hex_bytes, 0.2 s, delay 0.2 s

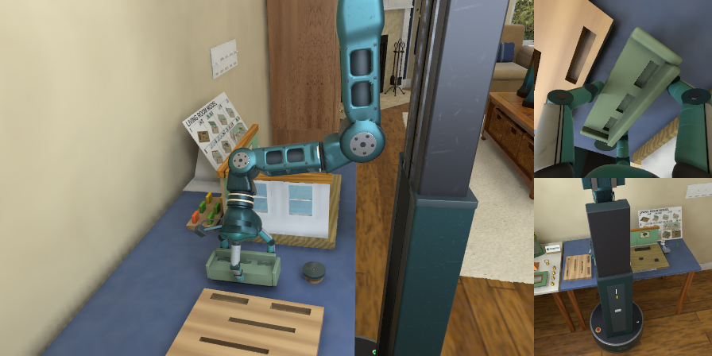R -81 578 705, 0 100 0, 21 0 98, 87, tips 0 -40 154, 50 29 153, -50 29 153. Base. Camera 631, -2 44 90, 100 5 0

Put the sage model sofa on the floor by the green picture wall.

800800800800800800824800800800800800800800800800800800800
